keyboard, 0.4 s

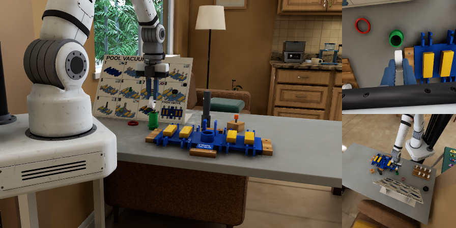R -65 211 1107, -1 100 1, 97 1 -25, 13. Base. Camera 1169, 1 24 97, 100 -2 0

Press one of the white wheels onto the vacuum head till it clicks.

> d73 f42 w3 x13
